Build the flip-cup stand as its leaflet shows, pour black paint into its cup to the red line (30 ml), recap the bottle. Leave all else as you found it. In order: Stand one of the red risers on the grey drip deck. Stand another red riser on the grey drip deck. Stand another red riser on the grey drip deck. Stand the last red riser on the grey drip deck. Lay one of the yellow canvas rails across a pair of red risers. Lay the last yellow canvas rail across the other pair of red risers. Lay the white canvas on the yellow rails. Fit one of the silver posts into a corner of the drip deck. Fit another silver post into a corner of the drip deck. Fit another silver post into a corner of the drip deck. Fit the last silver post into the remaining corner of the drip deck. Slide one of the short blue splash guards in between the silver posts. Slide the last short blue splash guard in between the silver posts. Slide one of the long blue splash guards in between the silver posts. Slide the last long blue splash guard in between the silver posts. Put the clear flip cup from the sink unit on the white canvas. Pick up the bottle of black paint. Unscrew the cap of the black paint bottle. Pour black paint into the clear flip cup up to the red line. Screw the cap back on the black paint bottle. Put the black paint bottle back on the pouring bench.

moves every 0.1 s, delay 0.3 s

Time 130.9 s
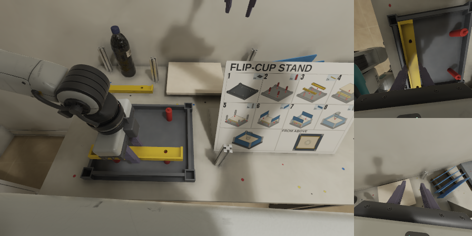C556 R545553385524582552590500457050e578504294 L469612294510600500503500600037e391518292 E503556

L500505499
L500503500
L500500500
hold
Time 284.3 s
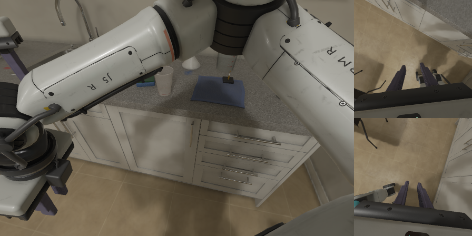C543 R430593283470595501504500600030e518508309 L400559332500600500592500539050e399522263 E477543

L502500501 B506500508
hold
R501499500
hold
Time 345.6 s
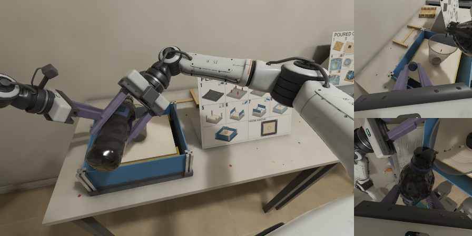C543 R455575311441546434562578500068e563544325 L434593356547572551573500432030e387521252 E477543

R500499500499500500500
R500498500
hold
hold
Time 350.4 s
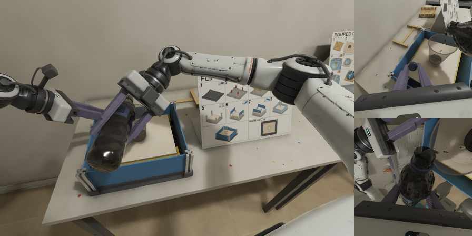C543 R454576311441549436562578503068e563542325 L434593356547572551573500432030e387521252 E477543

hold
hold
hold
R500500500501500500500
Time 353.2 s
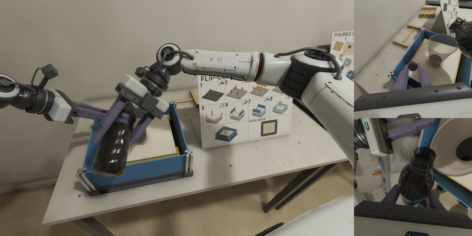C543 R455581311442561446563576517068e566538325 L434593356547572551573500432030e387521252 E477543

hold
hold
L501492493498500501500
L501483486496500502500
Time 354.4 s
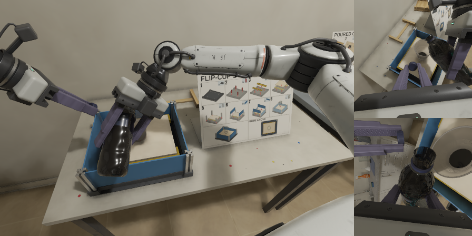C543 R455584314443573463564568535068e567534325 L436571337537584539574498433030e390498242 E477543

R492497499519490496500e481475498 L503456464490500507500
R489496494519488496500e478476497 L503456464490500507500
R488495493520488497500e479481497 L504456465490499507500
R488495493520488499500e481483496 L504459467490500506500
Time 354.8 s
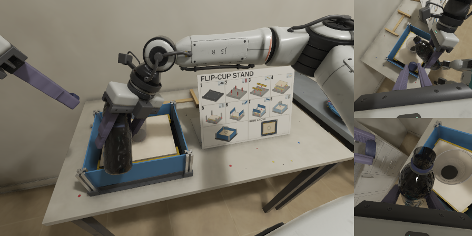C543 R454584317448584485562550560068e565524324 L437552322527592528576497435030e396484233 E477543

R489495493519488500500e483483495 L505476473491500505500
R488495494519487500500 L506495480493500504500
R487494494519487502500 L505507490496500502500
R487494493519488503500 L503511498
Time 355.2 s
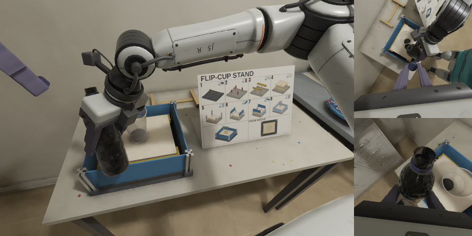C543 R448583314452588503550525583068e555515323 L438534308518597515577496436030e403475226 E477543

R489494494517490503500 L501508500
R490495495514491503500
R493496496510493503500
R496497497506496502500
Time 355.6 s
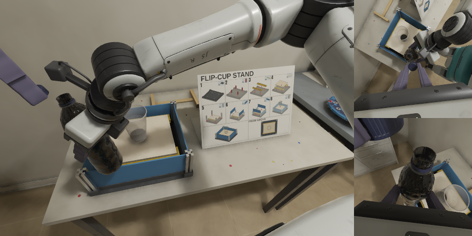C543 R442581312447583519533500594068e549509320 L440537304515598510577495436030e405474226 E477543

hold
hold
hold
hold
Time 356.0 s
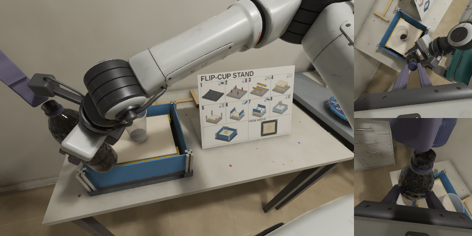C543 R440579310443578525525488596068e546507319 L440537304515598510577495436030e405474226 E477543

hold
hold
hold
L501503501
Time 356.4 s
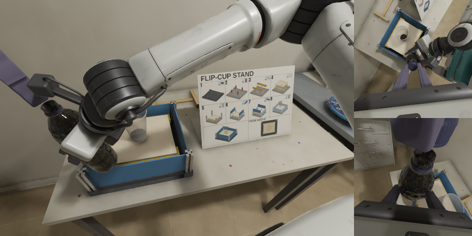C543 R440579310443578525525488596068e546507319 L440537304515598510577495436030e405474226 E477543

L501505501
L501506501
L501505501
L501505500
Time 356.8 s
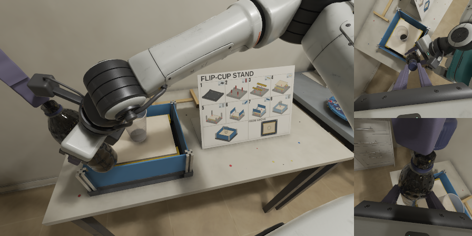C543 R440579310443578525525488596068e546507319 L440538304515598510577495436030e405474226 E477543

L501506500
L501506501
L501505501e504498502
L501505500e504498501
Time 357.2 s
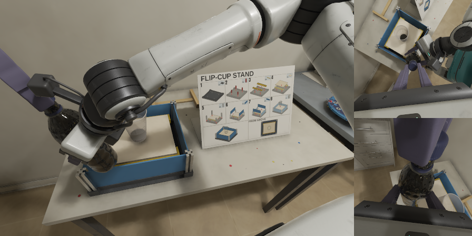C543 R440579310443578525525488596068e546507319 L440540304515598510577495436030e405474227 E477543

L501504500e501500501
L500503500e500501502
L499501501500500501500e500500501
hold
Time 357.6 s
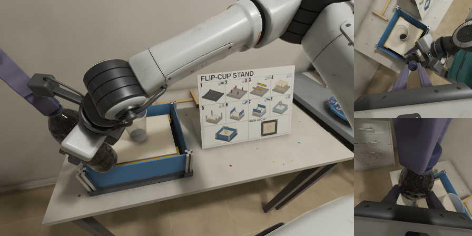C543 R440579310443578525525488596067e546507319 L441543305515598510577495436030e405474227 E477543

L500501500
hold
L500501500503513502500
L500501500506534504500
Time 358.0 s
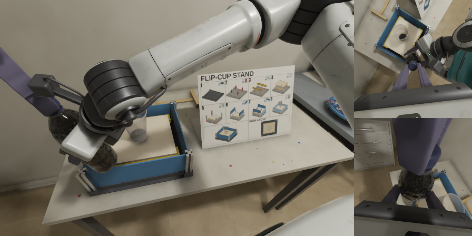C543 R440580310443578525526488596068e546507319 L441543305515598509577494436030e405474228 E477543

L500501500508548505500
L500501501508552505500
L500501500508552505500
L500501500509552505500e489512505
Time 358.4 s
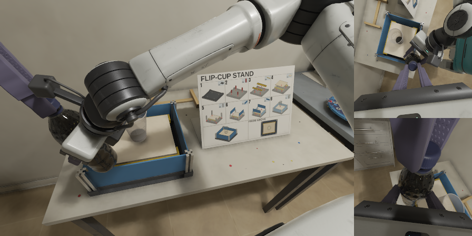C543 R440580310442578525525488596068e546507319 L441543305515598509552500414030e403476228 E477543

L500502500509552505500
L501502499508552506500
L501501500508552506500
L500501499508553505500
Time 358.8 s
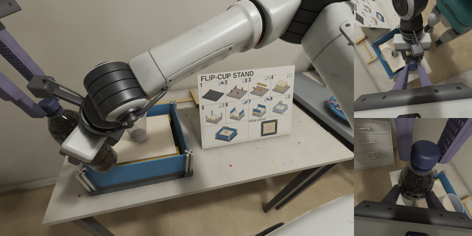C543 R440579310442578526525487596068e546507319 L440543305515598509476513404030e397482231 E477543

L500502499508553505500e491512504
L500502499508552505500
L500501499508552505500
L500501499508553505500
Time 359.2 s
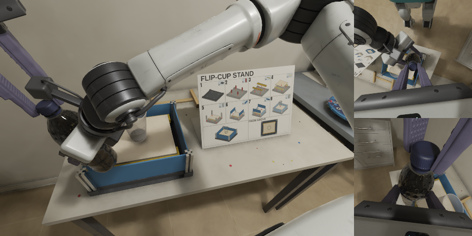C543 R440579310443578526525486596068e546507319 L441543305514599509414517451030e393488235 E477543

L499502498508553505500e494510504
R501498500498500501500 L499502498508552505500
L499501498508552505500
L499502499508552506500
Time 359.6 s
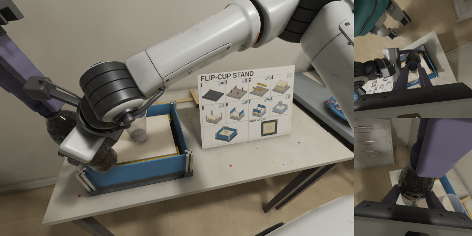C543 R440580310443578526525486596068e545507319 L441543305515598510405511528030e391493237 E477543

R501498501 L498502499507552506500e497510505
L498502499507552506500
L498501499508552506500
L498501499508552506500
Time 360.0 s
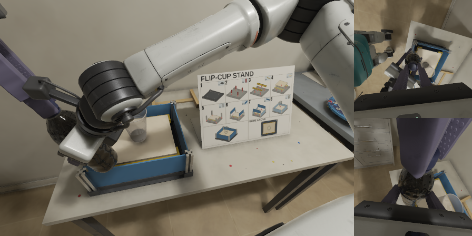C543 R440580310444579526525486596068e545507319 L441544305515598510452498588030e389498240 E477543

L498501500507552506500e499508505
L498501500507552506500
L498501500508552506500
L498501500508552506500
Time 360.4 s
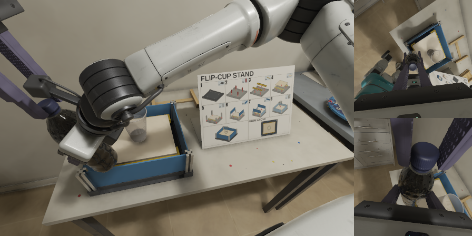C543 R439580310444579525525487596068e545507319 L441544305515598510529486595030e387502242 E477543

L498501500508552506500e499507504
L498501500508552506500
L499501500508552506500
L499502500508552506500
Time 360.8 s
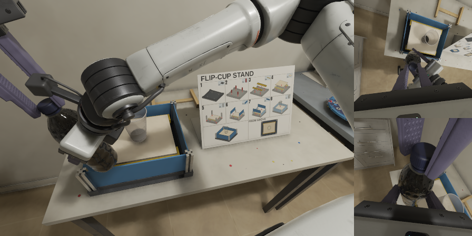C543 R440580310443579525525488596068e546507319 L441544305516598509588482544030e387507245 E477543

L499501501506539505500
L499501500503517503500
L500501500
hold
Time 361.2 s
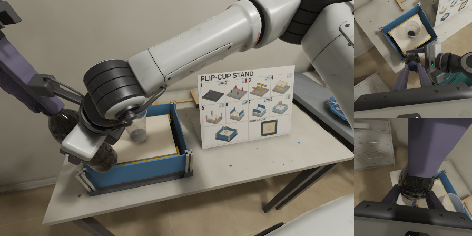C543 R440580310443578525525488596068e546507319 L441544305516598509595488470030e387510247 E477543

L500500500501500501512
hold
hold
L499501501
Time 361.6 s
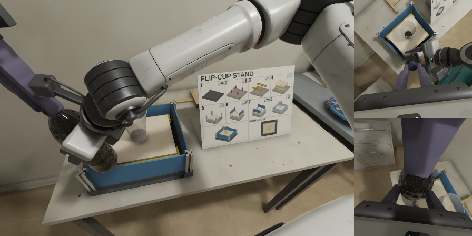C543 R440580310443578525525488596068e546507319 L441544305515598509592489462030e387511247 E477543

hold
L500500500498486499500e500495497
L500499499495465497500
L500499499493452495500
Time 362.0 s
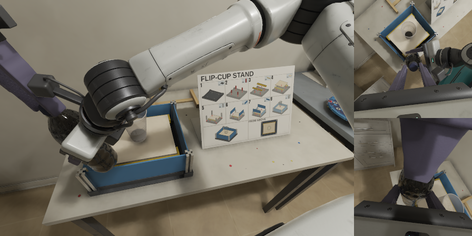C543 R440579310443578525525488596068e546507319 L441544305515598510592490462042e387511247 E477543

L500500500492448495500
L501500500492447494500e501489494
L501500500492447494500
L500499499492447495500
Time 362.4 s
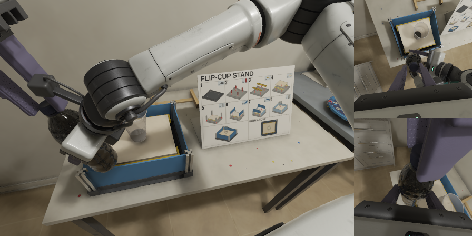C543 R440579310443578525525488596068e546507319 L440544305514598510597484516042e387509246 E477543

L500500500492447495500
L500500500493447495500e501490493
L500500500493447495500
L500499500493447494500
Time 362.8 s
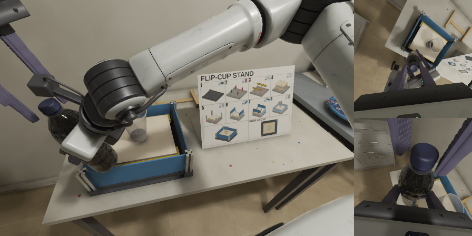C543 R440579310443578525525488596068e546507319 L441544305514599509554484583042e387505244 E477543

L500499500492448494500e502489494
L500500500492448495500
L501500499492447495500
L501500499495461496500
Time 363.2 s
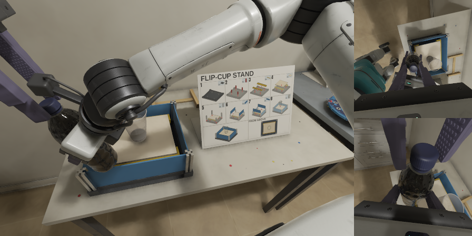C543 R440579310443578525525488596068e546507319 L441544305515598510476494597042e388501241 E477543

L499500500498483498500
hold
L500500500500500500460
L500499500500500500460
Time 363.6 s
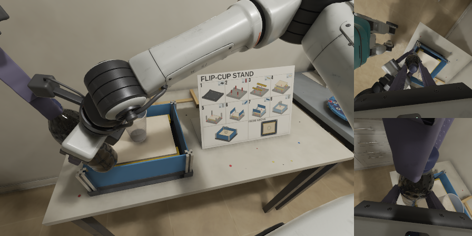C543 R440580310443578525525488596068e546507319 L441544305514598510423505563042e389497239 E477543

L500499500500500500460
hold
L501500500500500500466
L500500500
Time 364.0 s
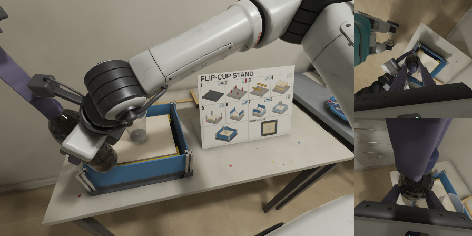C543 R440580310443578525525488596068e546507319 L440544305515598510422506562042e389497239 E477543

hold
hold
L500500500503516502500
L500500500505531504500e499504502
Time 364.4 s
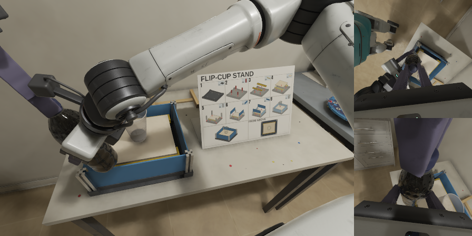C543 R440580310443578525525488596068e546507319 L441544305515598509422506562030e389497239 E477543

L500501500505536504500
L500501500505537504500
L500500500506537504500
L500500499506537504500
